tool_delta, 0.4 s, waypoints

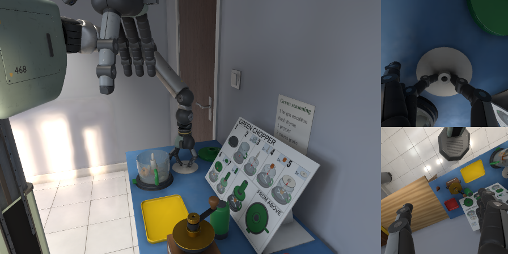R -104 56 394, 0 100 0, 10 0 100, 126, tips 0 -75 145, 23 74 147, 0 74 147, -23 74 147. L -27 555 996, 0 100 -1, 95 -1 -32, 22, tips 0 20 145, 23 -89 140, 0 -19 146, -23 -87 140. Base. Camera 1436, 0 35 94, 100 1 0

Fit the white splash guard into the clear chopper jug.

R500500500 L501500490500500500485t500494498i500505503m500509497r500505503 B500500500
